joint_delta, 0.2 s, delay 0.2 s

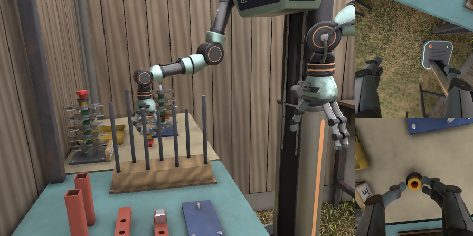R joints 14 2 67 2 -82 -161, 488 -253 68, 0 0 -100, -94 34 0, 31, tips 0 -24 145, 12 23 146, -12 24 146. L joints -53 69 131 39 -62 134, 204 363 188, 0 0 -100, 0 -100 0, 126, tips 0 75 145, 12 -74 147, -12 -74 147. Torso joints 932. Base. Camera 755 866 422, -33 -91 -25, -93 36 -5

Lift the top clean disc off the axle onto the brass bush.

R462527653516389535570t500462500i500539500m500538500 L500500500500500500500 B500500500
